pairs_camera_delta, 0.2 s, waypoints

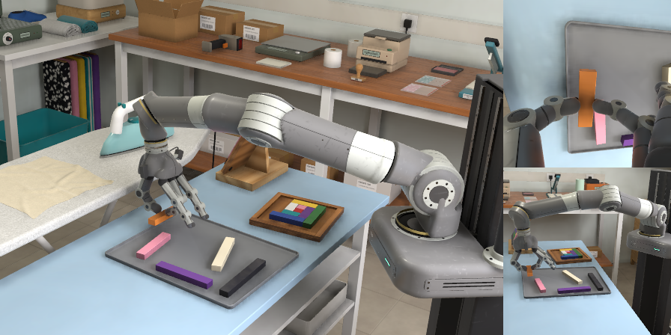R -232 121 1901, 7 95 31, 83 12 -54, 17, tips 0 -22 158, 30 111 168, 0 18 160, -30 112 167. Base. Camera 1698, 5 -92 -39

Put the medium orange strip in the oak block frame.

position x=+37 y=-16 z=+10 rotation rx=+0.0 ry=-0.9 rz=-0.4 grip=-15 thumb thumb_x=+0 thumb_y=+2 thumb_z=-1 index index_x=+0 index_y=-1 index_z=+1 middle middle_x=+0 middle_y=-3 middle_z=-1 ring ring_x=+0 ring_y=-1 ring_z=+1 | base forward=+0 left=+0 turn_left=+0.0
